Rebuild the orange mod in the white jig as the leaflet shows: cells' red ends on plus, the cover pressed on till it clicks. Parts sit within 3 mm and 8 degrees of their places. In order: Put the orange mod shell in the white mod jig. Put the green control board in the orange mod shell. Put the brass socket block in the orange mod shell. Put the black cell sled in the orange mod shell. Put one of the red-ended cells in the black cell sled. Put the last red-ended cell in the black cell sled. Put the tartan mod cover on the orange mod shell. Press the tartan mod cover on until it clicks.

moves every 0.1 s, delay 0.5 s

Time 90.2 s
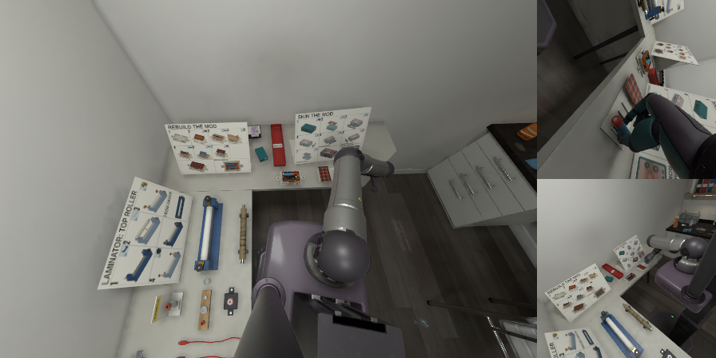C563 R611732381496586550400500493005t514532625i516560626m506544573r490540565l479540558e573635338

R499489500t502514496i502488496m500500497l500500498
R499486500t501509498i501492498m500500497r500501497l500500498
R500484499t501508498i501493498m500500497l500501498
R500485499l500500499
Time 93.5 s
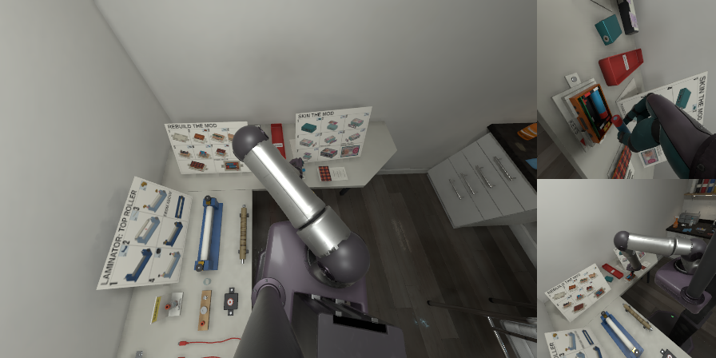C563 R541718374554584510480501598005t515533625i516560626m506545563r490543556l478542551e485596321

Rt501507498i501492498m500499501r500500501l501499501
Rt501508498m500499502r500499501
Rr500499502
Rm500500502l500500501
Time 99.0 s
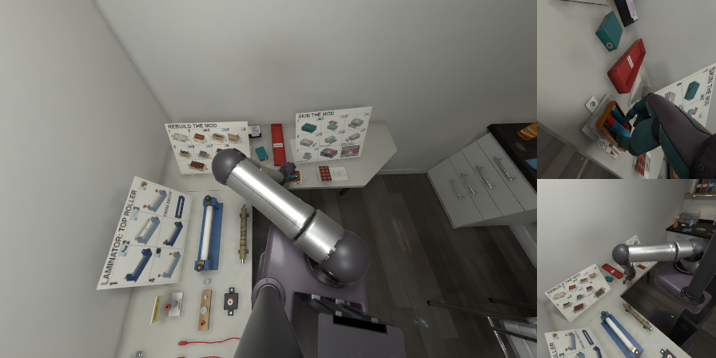C563 R533724372550587503494500600014t515527624i515567626m507544574r490540566l478540559e477603313

hold
hold
R500499499
hold
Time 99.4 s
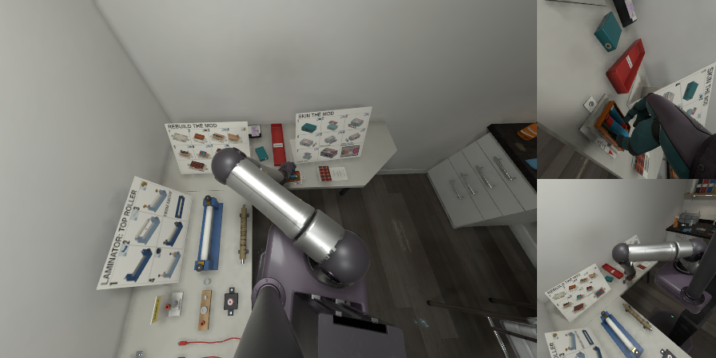C563 R533723372550587503494500600014t515527624i515567626m507544574r490540566l478540559e477602313

hold
R501499499
hold
R502498499
R503490499499500504500
R505482499499500509500
R509480499499501518500
R512484499499501525500t500501500i500498500e592444557
R514489500499500532500i500499500e609454556
R514493499499500536500e618468548
R515495498499500538500e628480538
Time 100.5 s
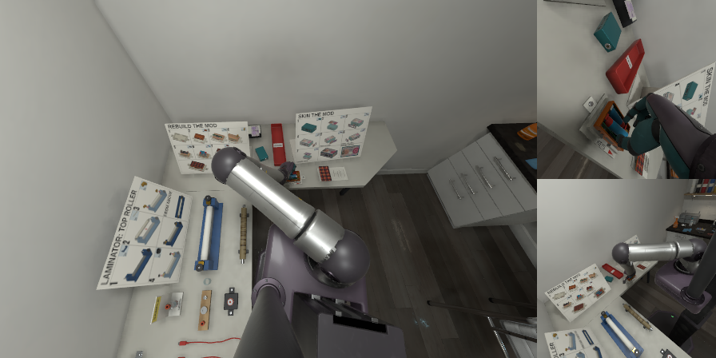C563 R534722372549587503494500600014t515527624i515567626m507544574r490540566l478540559e481597317

R515496497499500538500
R518492498500500535500
R519488498501500530500
R516491499501500521500
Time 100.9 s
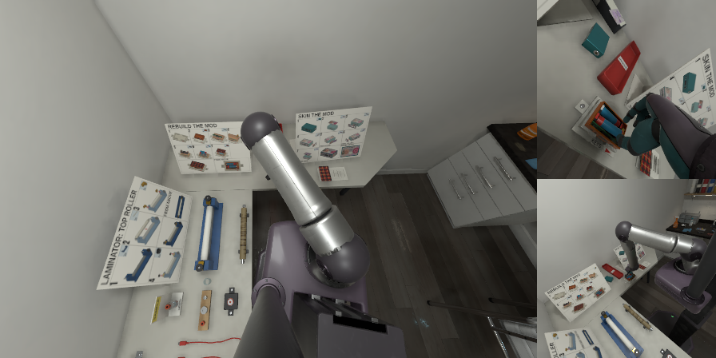C563 R536718372524597501495500600012t515527624i515566626m507544574r490540566l479540559e511582334

R511498498501500513500
R505504499500500507500
R503505499
hold
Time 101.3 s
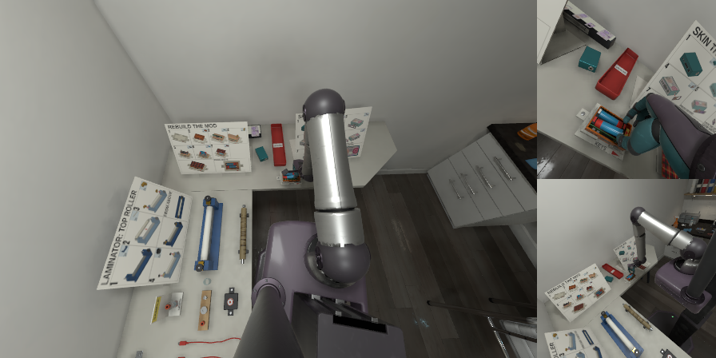C563 R539716372481598500495499600012t515528624i515566626m507544574r490540566l479540559e550579340

hold
hold
hold
hold
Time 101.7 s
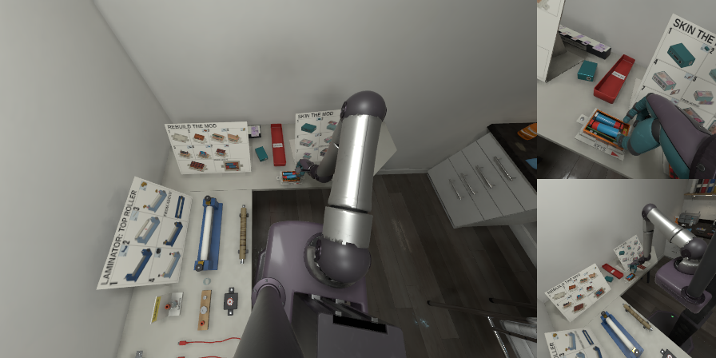C563 R541716372470595501495498600012t515528624i515566626m507544574r490540566l479540559e562581339

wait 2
R498505500500501501500
R496510500
R493516500
R493518499
R494517499
R495514499
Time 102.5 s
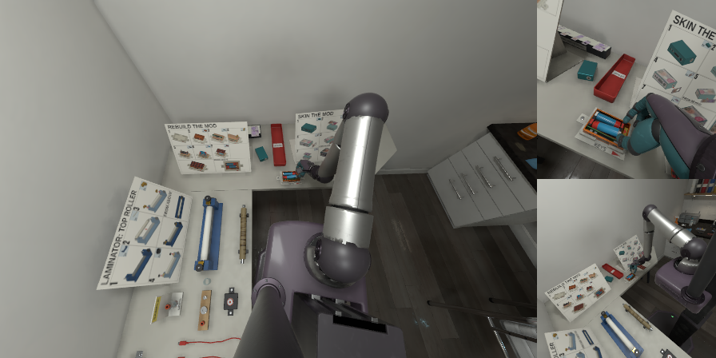C563 R542716372470595501496498600012t515528624i515566626m507544574r490540566l479540559e563582339

R497510499
R498506498
R499503499
hold
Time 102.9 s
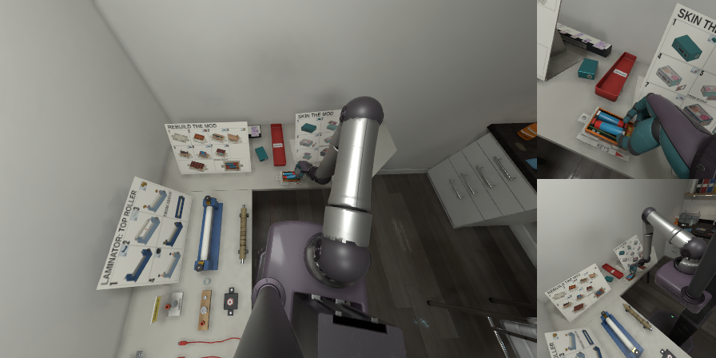C563 R539722372469595501496498600012t515528624i515566626m507544574r490540566l479540559e562587341

Rt500505500i500494500
hold
Ri501494500
Rt500505500i501494500
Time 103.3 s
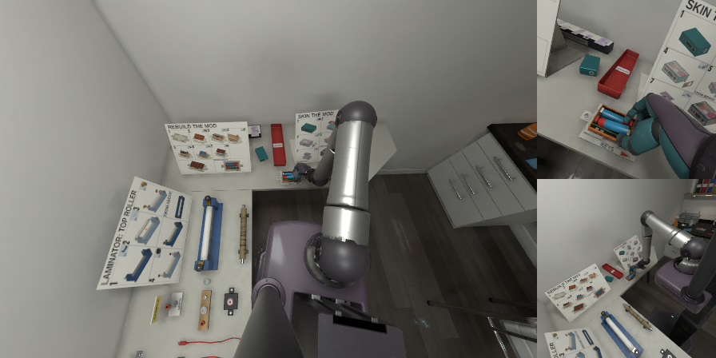C563 R539725372469595501496498600012t515528624i515566626m507544574r490540566l479540559e561590342

Rt500502499i500497499
Rt501508497i501492497m500500499r500500498l500500499
Rt501514495i502487494m500500497r500500497l500500497
Rt502518495i503484494l501500497
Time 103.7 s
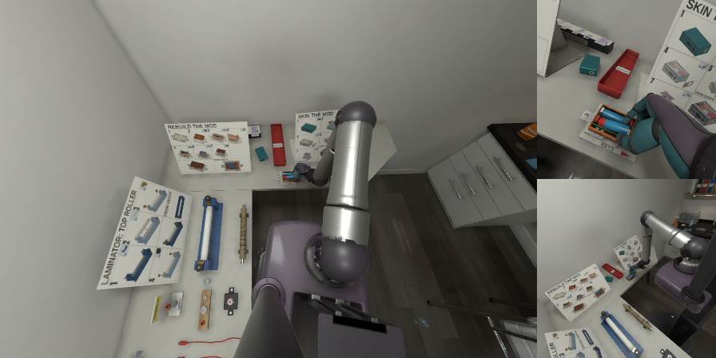C563 R538725372469595500496498600007t515531624i515561626m507544574r490540566l479540559e561590343

Rm500500497r500500497
Rt501516495m500500497r500500497l501501498
R501499499m500500497l500500498
R501498499i502484494m500500497r500500497l500500498
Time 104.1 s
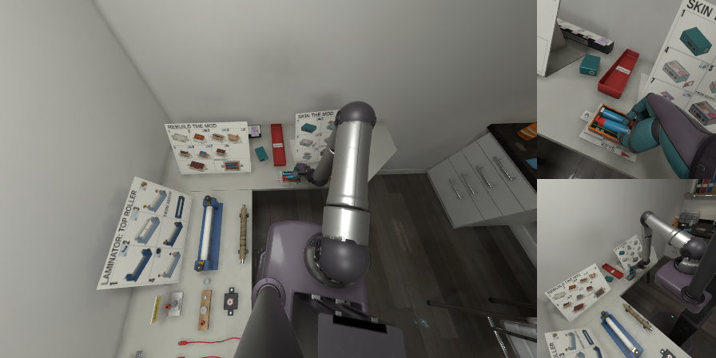C563 R538725372469595501496498600004t515532624i516559625m507544573r490540565l478540558e561590343

R501495499m500500497l500500498
R500491499m500500497r500500497l500501498
R500487499
R500485499t502515495m500500497r499501498l500501498
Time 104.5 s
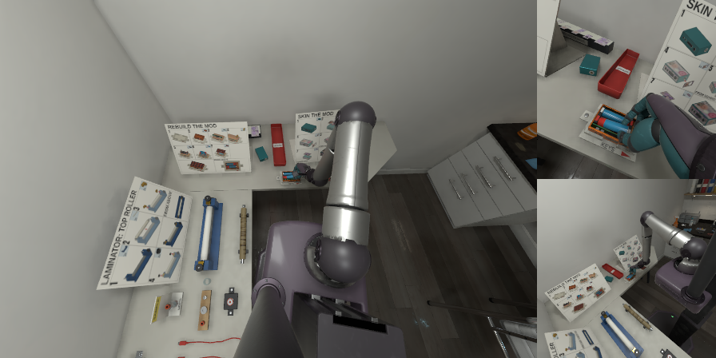C563 R538725372469595501496498600003t515533624i516559625m507544569r490540561l479540555e561590343

R500485499
R501487499
R501490499m500501499r500501499l500501499
R501494499
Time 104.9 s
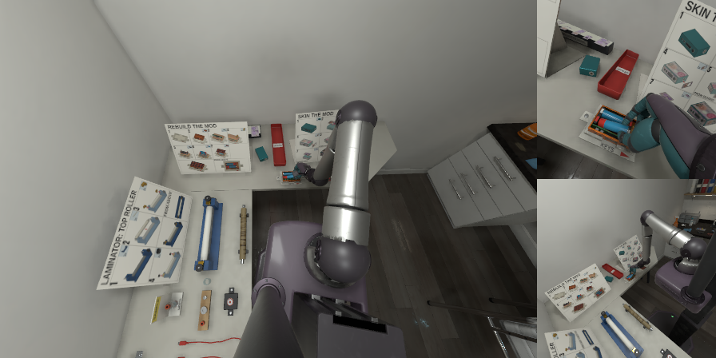C563 R538723372469595501496498600003t515533624i516559625m507544566r491540558l479541553e561588342

hold
R500498499r500502499
hold
hold
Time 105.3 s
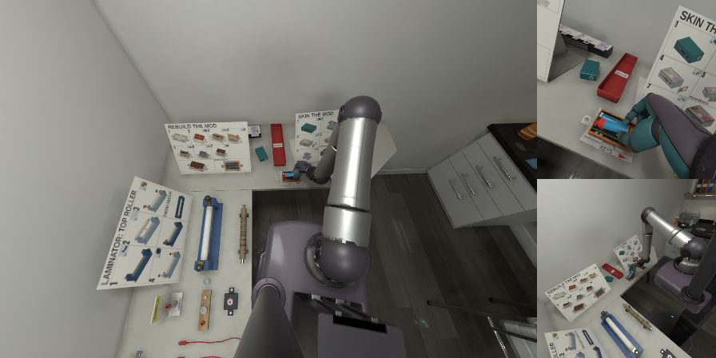C563 R538719372469595501496498600003t515533624i516559625m507545563r490542557l478542551e561584341

hold
R507494501500505501500
R515489503500509502500
R526489506500517503500
R535494507501522505500
R543500507501528506500
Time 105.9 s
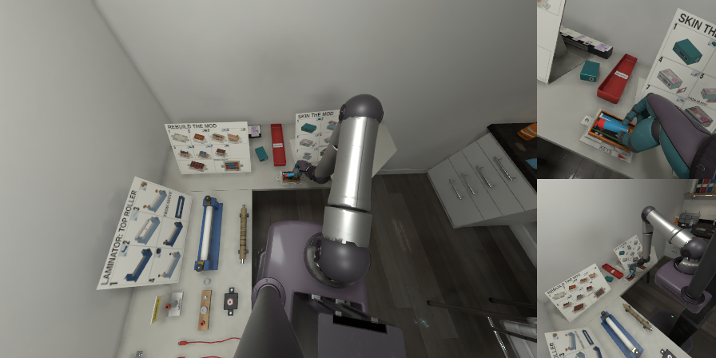C563 R538718372469595501496498600004t515533624i516559625m507545563r490543556l478542551e561583340

R548503506502532508500
R551505505503534508500e519511498
R552506503503535508500
R553507501504536507500
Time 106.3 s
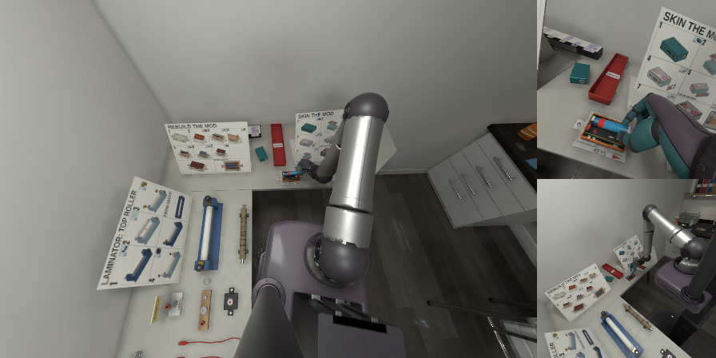C563 R545715374466594506511498599004t515533624i516559625m507545563r490543556l478542551e564581339

R553507499504536506500
R553508497505536505500
R553508496505536505500
R553508495506536504500
